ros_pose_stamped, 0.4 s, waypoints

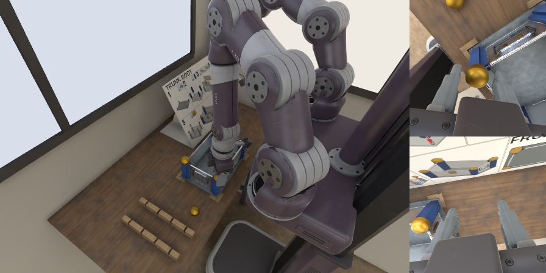R 430 -255 151, 0 0 -100, 2 -100 0, 58. L 250 88 111, 0 0 -100, 72 -69 0, 48. Base. Camera 66 523 756, 35 -62 -70, -84 -54 5
right_pose: {position: {x: 0.4304, y: -0.2549, z: 0.1515}, orientation: {x: 1.000, y: 0.010, z: 0.002, w: 0.001}}
right_gripper: {position: 0.0577}
left_pose: {position: {x: 0.2502, y: 0.0882, z: 0.1105}, orientation: {x: 0.920, y: 0.391, z: 0.000, w: 0.002}}
left_gripper: {position: 0.0477}
base: {forward: 0.0000, left: 0.0000, turn_left: 0.000}

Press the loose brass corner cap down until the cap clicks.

right_pose: {position: {x: 0.4304, y: -0.2548, z: 0.1515}, orientation: {x: 1.000, y: 0.010, z: 0.002, w: 0.001}}
left_pose: {position: {x: 0.2496, y: 0.0879, z: 0.1274}, orientation: {x: 0.921, y: 0.391, z: 0.001, w: 0.003}}
base: {forward: -0.0001, left: -0.0001, turn_left: 0.000}
